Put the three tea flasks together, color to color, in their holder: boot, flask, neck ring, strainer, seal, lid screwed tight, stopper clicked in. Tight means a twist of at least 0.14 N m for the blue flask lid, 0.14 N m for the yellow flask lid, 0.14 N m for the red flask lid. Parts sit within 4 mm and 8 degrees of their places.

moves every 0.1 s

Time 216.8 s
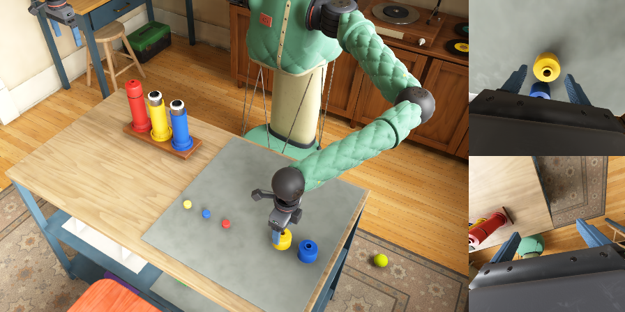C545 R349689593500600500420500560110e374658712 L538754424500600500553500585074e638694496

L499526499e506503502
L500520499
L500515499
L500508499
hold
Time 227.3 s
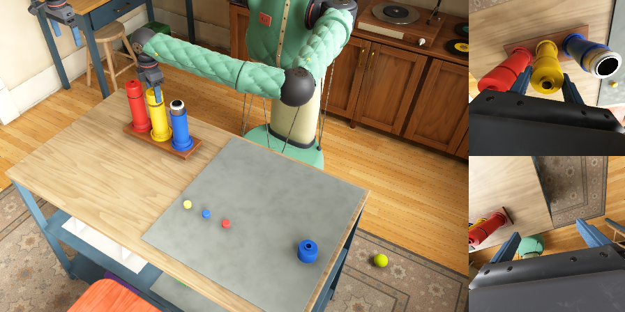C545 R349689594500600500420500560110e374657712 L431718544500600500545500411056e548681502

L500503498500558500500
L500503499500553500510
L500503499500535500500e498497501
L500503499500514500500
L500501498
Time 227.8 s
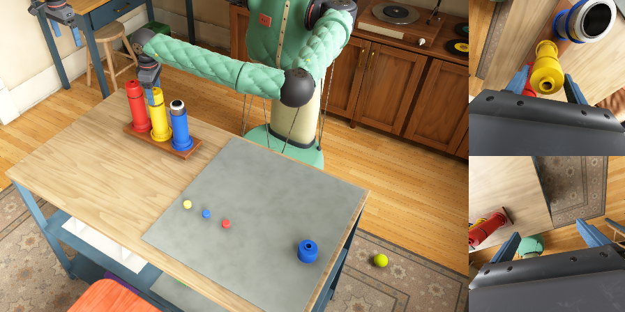C545 R349689593500600500420500560110e374657711 L431718544500600500484500401066e548682502

L500501499500496500500
L500501498500477500500
L500501499500456500500e501494500
L500502498500444500500
L500502499500443500500
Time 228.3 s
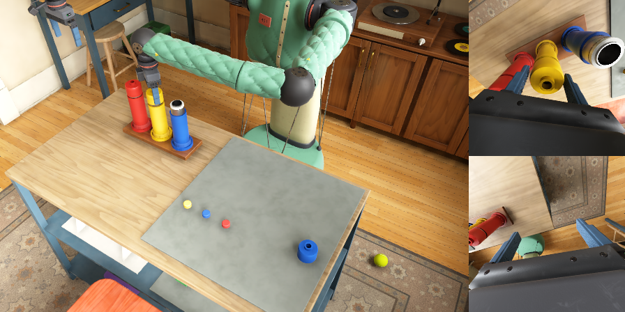C545 R349689594500600500420500560110e374657711 L431718544500600500546500411066e548681502

L500502499500443500500e501493500
L500501499500442500500
L500501498500442500500
L500502498500443500500e501494500
L500502498500443500500
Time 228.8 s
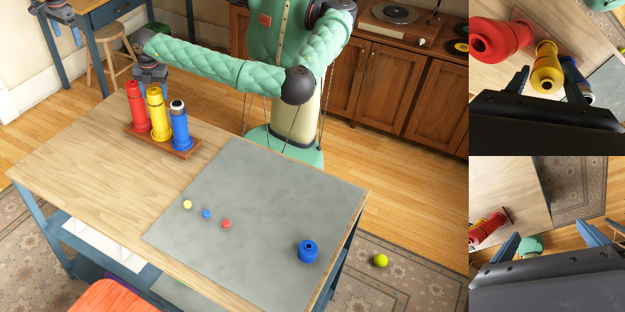C545 R349689594500600500420500560110e374657712 L431718544500600500599500484066e549680502

L500501499500444500500
L500502499500443500500e501493500
L500502498500442500500
L500502498500442500500
L500502499500443500500e499493501
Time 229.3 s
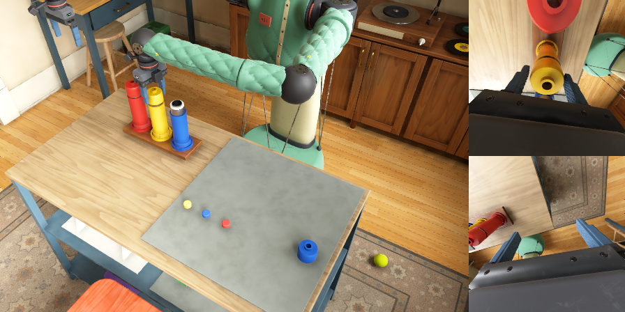C545 R349689594500600500420500560110e374657712 L431718544500600500565500576066e549679502

L500501499500442500500
L500501499500443500500e499492501
L500502499500442500500
L500501498500443500500e499492501
L500502498501442500500e502491500
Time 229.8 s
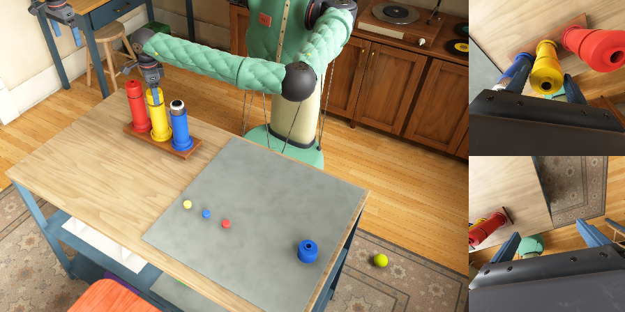C545 R349689594500600500420500560110e374657712 L431718544500600500457501590066e549677502

L500501498500443501500
L501502499500443500500
L501502499500442500500e500490501
L500502498500443500500
L500501498500442500500
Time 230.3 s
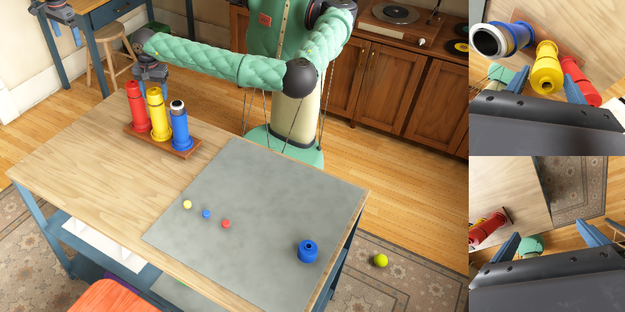C545 R349689594500600500420500560110e374657712 L431718544500600500400500509066e549673502

L500501499500443500500e500491501
L500502499500443501500
L500502499500442501500e501488501
L500502498501447500500
L500501498500466500500
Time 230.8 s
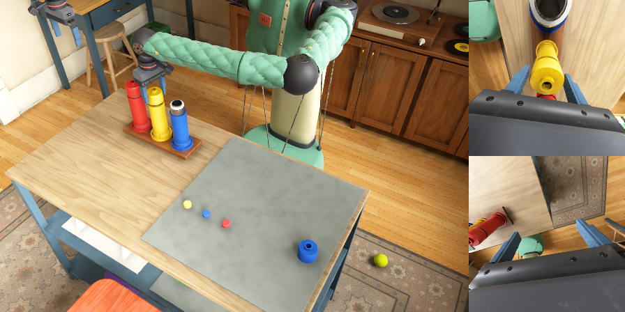C545 R349689594500600500420500560110e374657712 L431718544500600500437500422066e550671502

L500501499500487500500
hold
L500501498500500500478
L500502498
hold
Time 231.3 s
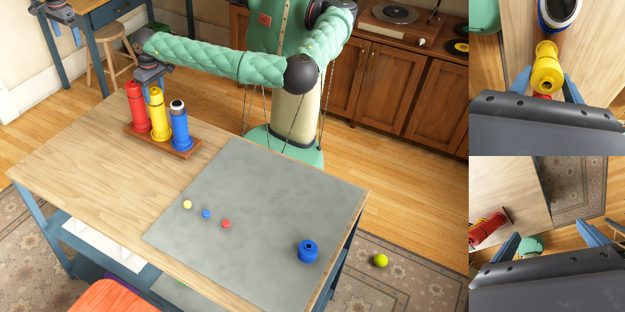C545 R349689594500600500420500560110e374657712 L431718544500600500441500419057e550670503

hold
hold
hold
L500503499501508500500
L500504499501519500500
L500505499501535500500e500500500
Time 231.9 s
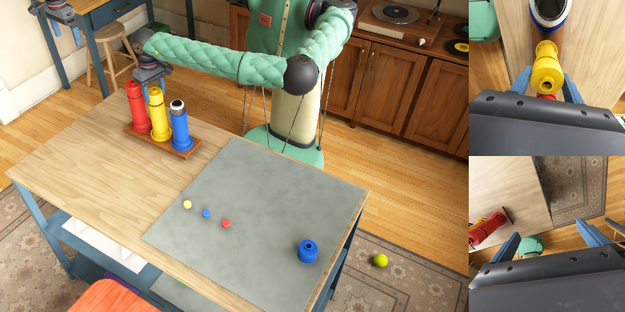C545 R349689594500600500420500560110e374657712 L431718544500600500428500431057e549671502

L500504499501548500500e500500500
L500504499501555500500e499503500
L500504499501557500500e499504500
L500504499501557500500
L500504499500556500500
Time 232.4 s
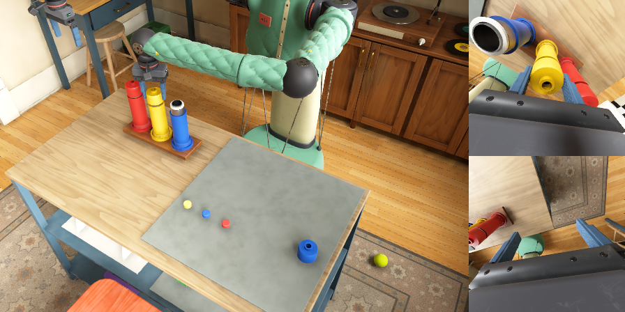C545 R349689594500600500420500560110e374657711 L431718544500600500402500521057e549673502

L500504499500556500500e499504500
L500504498500558499500e500501500
L500504498500556499500e500501500
L500504498500556499500e498500501
L500504499500557500500e500501500
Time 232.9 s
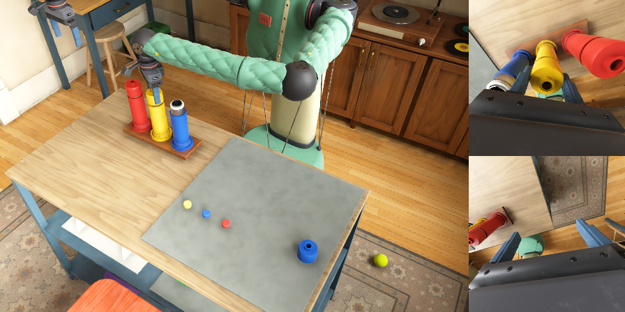C545 R349689594500600500420500560110e374657712 L431718544500600500456500590057e549676502

L501503499500557500500e500501500
L501503498500556500500
L500503498500556499500
L500503498500556499500e498499501
L500503499500557500500
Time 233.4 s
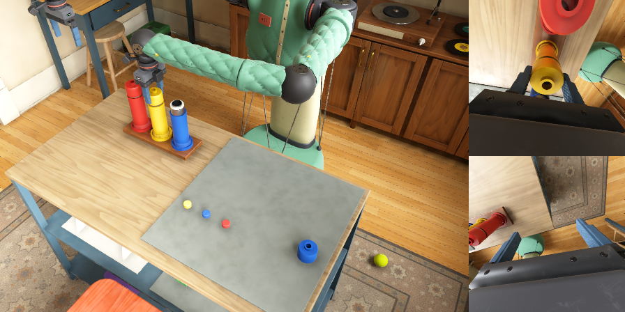C545 R349689593500600500420500560110e374657712 L431719544500600500561500579057e549678502

L501503499500557500500
L500503499500557500500e498499501
L500503498500556500500
L500503498500557500500
L500503499500556500500e498499501
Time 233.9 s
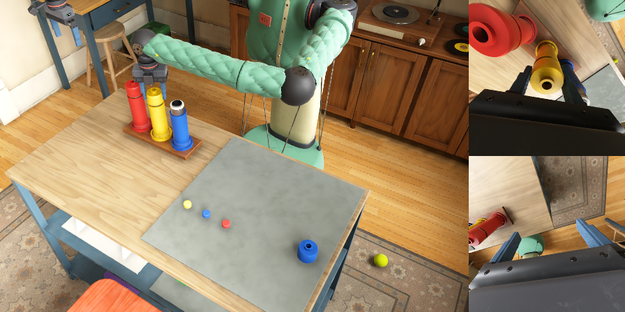C545 R349689594500600500420500560110e374657712 L431719544500600500599500489057e549680502

L500502499500556500500
L500502499500557500500
L500502498500556500500e500499500
L500502498500556500500
L500502499500557500500e501496500
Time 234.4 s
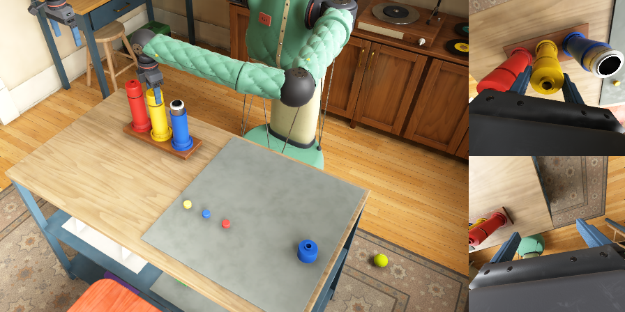C545 R349689593500600500420500560110e374656712 L431719544500600500543500410057e548681502

L500502499500556500500
L500502499501552500510
L500502499501533500509
hold
L500501498500502500500
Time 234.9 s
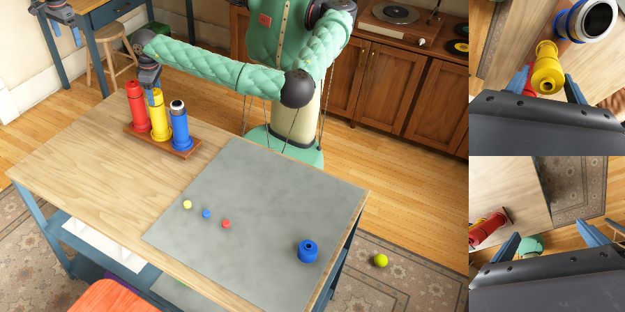C545 R349689593500600500420500560110e374657711 L431719544500600500484500401066e548683502

L500501498500496500500
L500502499500477500500e498492501
L500502499500456500500
L500501498500445500500
L500502498500444500500e501494500
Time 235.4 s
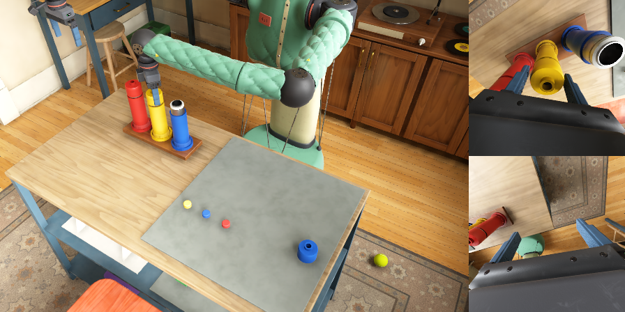C545 R349689594500600500420500560110e374657712 L431719544500600500545500411066e548682502

L500502498500443500500
L500502499500444500500
L500502499500443500500e501493500
L500501499500443500500
L500501499500442500500
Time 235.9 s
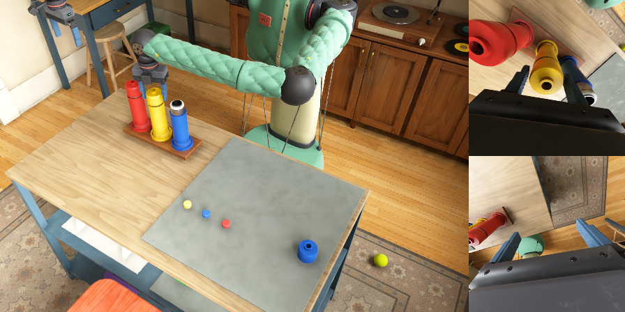C545 R349689594500600500420500560110e374657712 L431719544500600500600500492066e549680502

L500502499500443500500e501494500
L500502498500444500500
L500501498500447500500
L500502498500466500500
hold
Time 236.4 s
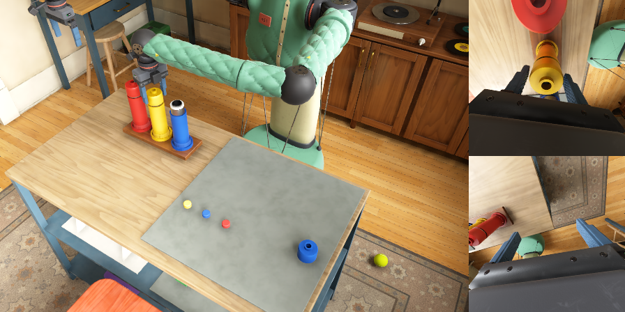C545 R349689594500600500420500560110e374657712 L431719544500600500574500567066e549679502

hold
L500502499500500500478
hold
hold
hold
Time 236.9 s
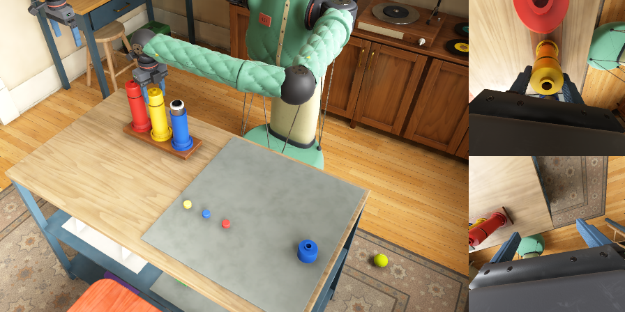C545 R349689594500600500420500560110e374657712 L431719544500600499574500567057e549679502

L501502499501502500500
L501507499501508500500e500498500
L500511499500517500500e500500500
L500512499500529500500e500502500
L500512498501538499500e500504500
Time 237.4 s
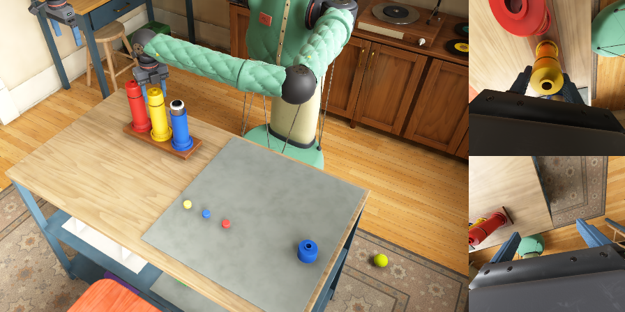C545 R349689594500600500420500560110e374657712 L431719544500600499591501542057e549679502

L500512498501537499500e500502500
L500512498501532499500
L500512499500529500500
L501512499500529500500
L501512499500529500500
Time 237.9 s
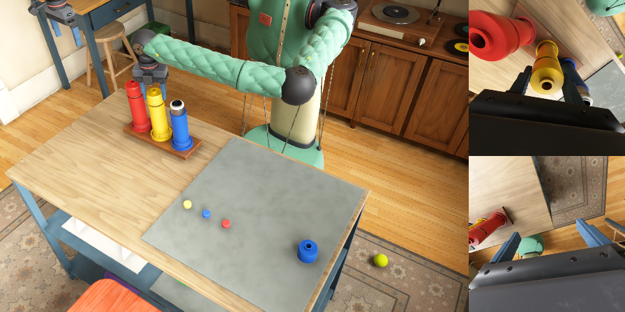C545 R349689594500600500420500560110e374657711 L431719544499600499599500487057e549680502

L500511498501528499500e500501500
L500511498501528499500e500500500
L500511499500528500500
L501511499500529500500
L501511499500527499500
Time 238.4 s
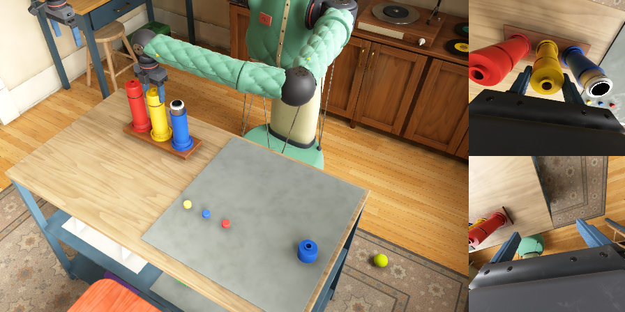C545 R349689594500600500420500560110e374657711 L431719544499600500581500442057e549681502

L500511498501521499500
L500511498500515499500
L500502499500496500500
hold
hold
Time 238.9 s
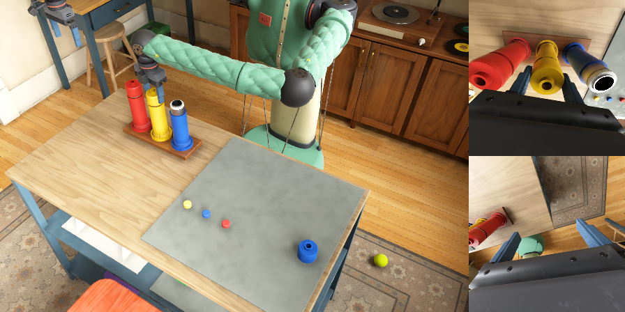C545 R348689593500600500420500560110e374657711 L431719544500600500577500436057e548682502

hold
hold
L500502499500500500513
hold
hold
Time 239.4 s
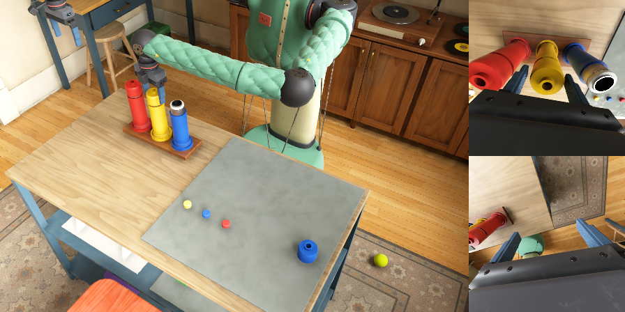C545 R349689593500600500420500560110e374657712 L431719544500600500577500436070e548682502

hold
L501499498
L501494498
L500486498500499500500
L500474498500496500500
L504465495500494500504e501477501
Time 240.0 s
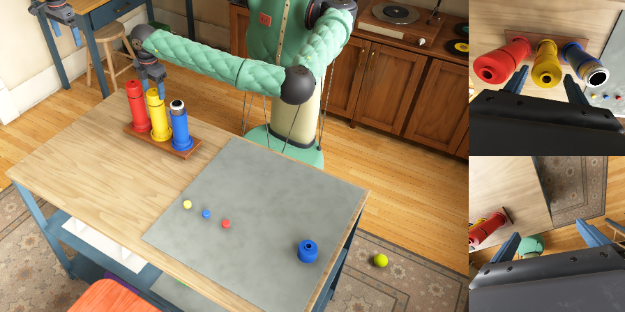C545 R349689593500600500420500560110e374657712 L431713544500600499579500438070e548678502

L511466488500493500500e511477497
L520474477501492500500e523482492
L530489466501492500500e532491488
L536500459500491500500e542497485
L538508457500490500500e545502485
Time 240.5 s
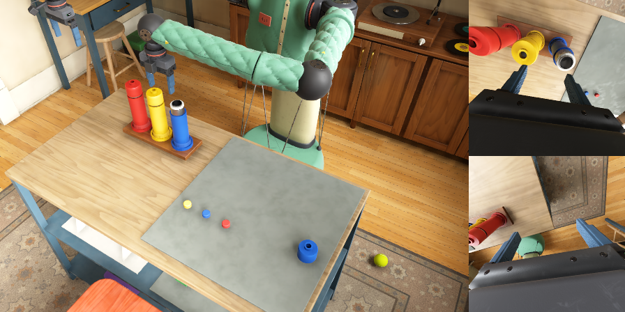C545 R349689593500600500420500560110e374657711 L441701534500600500586500448074e562673498

L539513457500490500500e547505486
L538515458500490500500e546507488
L538517458500489499500e546505490
L537517457501488499500
L538517457501488500500
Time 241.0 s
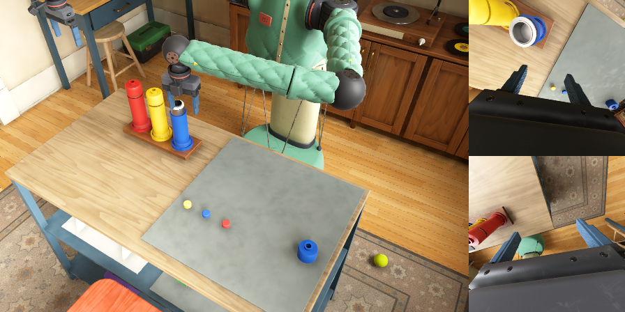C545 R349689594500600500420500560110e374657712 L463708511500600500595500468074e585677492

L539517457500487500500
L538517458500487500500e543503497
L537516458500487500500
L538515457500487500500
L538514458500487499500
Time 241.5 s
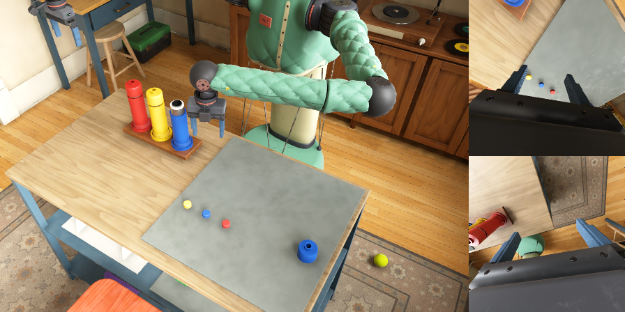C545 R349689594500600500420500560110e374658712 L484716489499600500600501491074e607682491

L538515458500487499500e540501502
L539514457500486500500
L538513458500486500500
L540515456500486500500
L539513457500486500500e536501506
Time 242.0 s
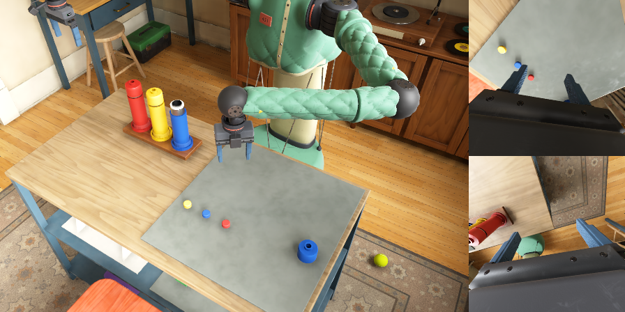C545 R349689594500600500420500560110e374657712 L504722468500600500599500515074e625685492

L539513456500486500500e534499506
L538512457500486500500e531500506
L539514457500486500500e530503507
L539514457500486500500e529501507
L538514458500487499500
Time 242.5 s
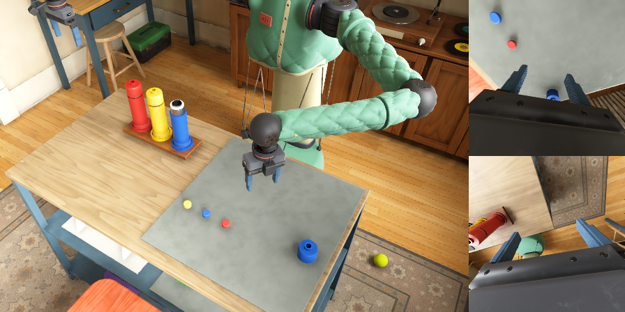C545 R349689593500600500420500560110e374657712 L525728447499600500592501540074e638687495

L538515457500487499500
L537516458500487500500
L538518458499487500500
L537521459499488500500e519501506
L534523462500488500500e515502505
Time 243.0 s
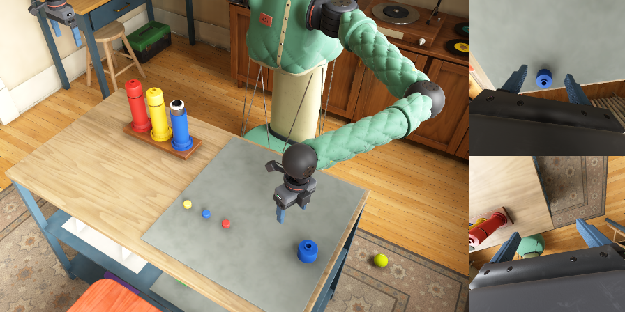C545 R349689593500600500420500560110e374657712 L545736425499600500580500560074e645690497

L529522468500488500500e511502503
L522523475500488499500
L514520483499490499500
L508517489499490500500
L504514494500490500500
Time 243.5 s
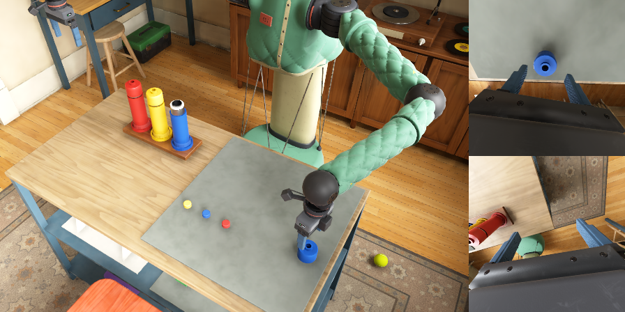C545 R349689593500600500420500560110e374657712 L556746414500600500566500575074e646692498

L501511497500491500500
L499508498500492500500
L499506499500492500500
L499505499500493500500
L499504499500494500500
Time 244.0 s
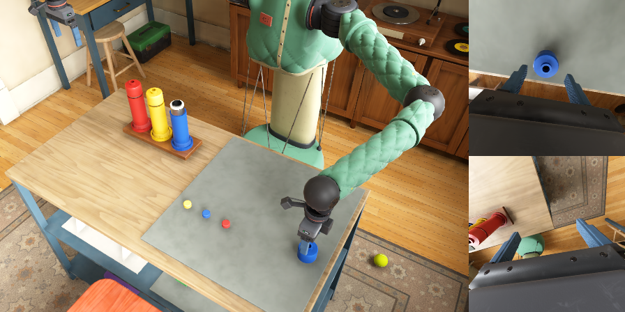C545 R349689593500600500420500560110e374657712 L557749413499600500554500584074e646694498

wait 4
L499502500
hold
L499502500
hold
hold
L498504498
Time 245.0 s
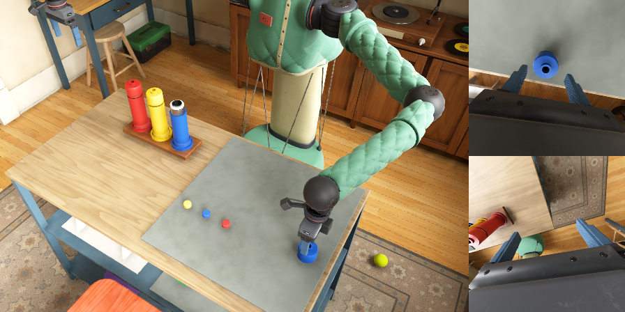C545 R349689593500600500420500560110e374657712 L557750414499600500552500585074e646694498

L497508498
L497516498
L499522499
L499525499e506503502
L499524499e506502502
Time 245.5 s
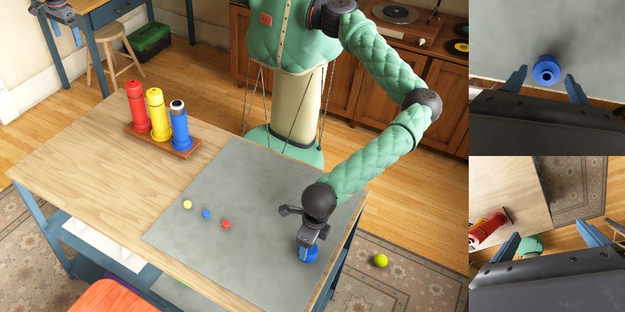C545 R349689593500600500420500560110e374657712 L556757413499600500552500585074e645697498

L499518499
L500513500
hold
L499503499
L499502499500500499470
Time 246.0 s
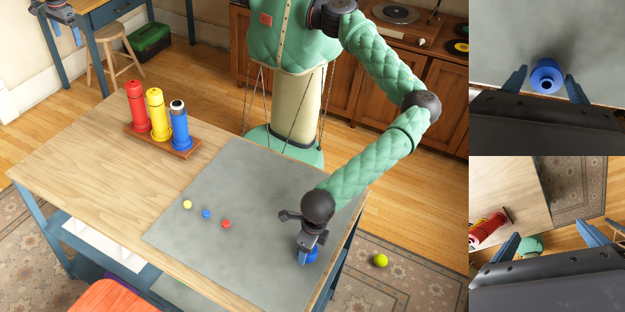C545 R349689593500600500420500560110e374657712 L556762413499600500552500585074e645698498

hold
hold
hold
hold
hold
L499501499500499500500
